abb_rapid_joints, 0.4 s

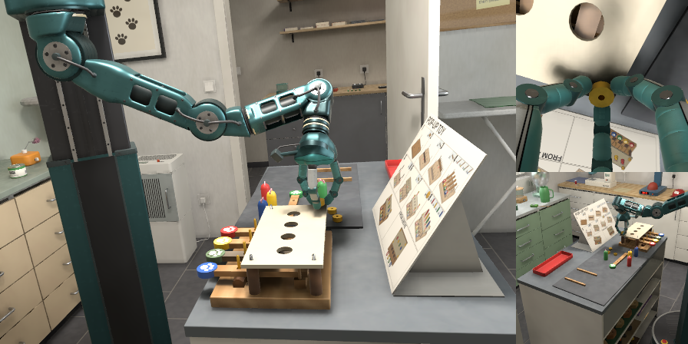R joints -72 54 50 -41 -114 -83, 311 486 114, 0 0 -100, -77 63 0, 23, tips 0 -21 152, 16 9 153, -17 10 153. Torso joints 678. Base. Camera 1151 67 466, -91 30 -28, 34 94 -10
MoveAbsJ [-71.6,53.6,50.0,-41.0,-113.8,-82.7], vmax, fine, tool0;
g_MoveTo 22.9;
Set_thumb [0.0,-20.6,152.4];
Set_index [16.4,9.5,152.9];
Set_middle [-17.0,9.8,152.8];
Set_torso [677.7];
Set_base [0.0,0.0,0.0];

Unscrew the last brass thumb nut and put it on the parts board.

MoveAbsJ [-71.9,44.5,69.0,-39.4,-100.4,-114.7], vmax, fine, tool0;
g_MoveTo 5.8;
Set_thumb [0.0,-15.8,149.9];
Set_index [8.0,4.5,148.4];
Set_middle [-8.4,5.3,148.2];
